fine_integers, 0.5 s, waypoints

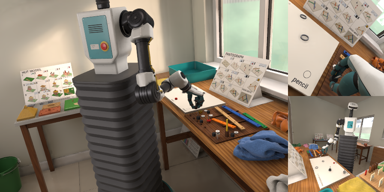R 264 -344 56, 0 0 -100, 69 -72 0, 14, tips 15 32 124, 24 61 125, 6 61 125, -10 41 58, -21 40 52. Base. Camera -1037 -737 634, 82 46 -34, 45 -89 -12
26358,-34375,5612,-29142,-11724,-22,1428,1486,3171,12384,2439,6069,12542,624,6130,12501,-974,4098,5777,-2128,4007,5238,0,0,0

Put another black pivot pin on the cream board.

39332,-32836,5632,-28169,-13845,-6,0,1679,4497,12000,2275,5244,12268,598,5552,12288,-972,4212,5628,-2117,4086,5127,2,-1,-4
